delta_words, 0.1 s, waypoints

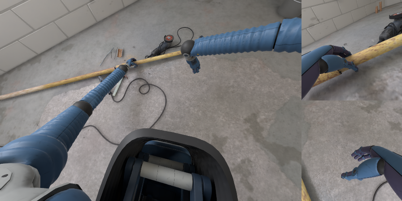R 224 691 551, 1 77 64, 57 52 -63, 71, tips 17 29 147, 23 114 141, 6 115 142, -11 115 137. L -258 913 723, 39 88 27, 21 19 -96, 30, tips 17 -49 142, 24 -97 142, 5 -90 143, -11 -88 138. Camera 958, -11 93 34, 99 12 0

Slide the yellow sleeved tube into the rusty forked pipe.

R up 1 open 1t500499500i500499500m500500500r500500500 L left 4 down 20 away 12 tipaway 1 close 16t504466488i499518500m502516496r503510497
